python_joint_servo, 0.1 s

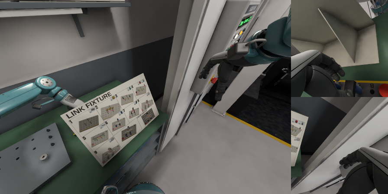R joints 89 48 -44 131 74 -115 68, 405 -208 358, 0 0 -100, 100 0 0, 96, tips 15 -12 123, 21 106 124, 4 106 125. L joints 67 62 -69 74 116 -80 -89, 457 372 90, 0 0 -100, 6 100 0, 33, tips 18 -24 124, 24 -72 125, 6 -72 125. Torso joints 356. Base. Camera 133 2 556, 72 2 -69, 3 -100 0
right.servo_j([1.545, 0.832, -0.775, 2.283, 1.295, -2.009, 1.190])
right.gripper.move(0.096)
right.move_thumb(0.015, -0.012, 0.123)
right.move_index(0.021, 0.106, 0.124)
right.move_middle(0.004, 0.106, 0.125)
left.servo_j([1.169, 1.088, -1.204, 1.291, 2.027, -1.391, -1.557])
left.gripper.move(0.033)
left.move_thumb(0.018, -0.024, 0.124)
left.move_index(0.024, -0.072, 0.125)
left.move_middle(0.006, -0.072, 0.125)
torso.move(0.356)
base.move(0.000, 0.000, 0.000)

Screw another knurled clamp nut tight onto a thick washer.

right.servo_j([1.544, 0.832, -0.776, 2.283, 1.293, -2.008, 1.189])
left.servo_j([1.207, 1.053, -1.235, 1.180, 2.042, -1.427, -1.620])
left.gripper.move(0.037)
left.move_thumb(0.016, -0.020, 0.124)
